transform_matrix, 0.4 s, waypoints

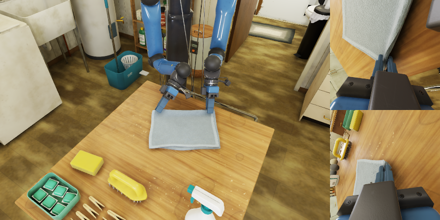R 516 -276 33, 45 -65 -61, -84 -7 -54, 5. L 573 -37 26, 48 -13 -87, -87 9 -49, 14. Camera 1286 -427 805, -69 16 -70, 23 97 0
right matrix: -0.305 -0.841 0.447 0.516 -0.754 -0.073 -0.653 -0.276 0.581 -0.537 -0.612 0.033; gripper: 0.005
left matrix: -0.146 -0.867 0.476 0.573 -0.987 0.094 -0.131 -0.037 0.069 -0.489 -0.870 0.026; gripper: 0.014

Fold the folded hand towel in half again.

right matrix: -0.304 -0.842 0.446 0.517 -0.754 -0.073 -0.653 -0.276 0.582 -0.535 -0.612 0.032; gripper: 0.036
left matrix: -0.146 -0.868 0.474 0.575 -0.987 0.094 -0.131 -0.038 0.069 -0.487 -0.871 0.026; gripper: 0.036
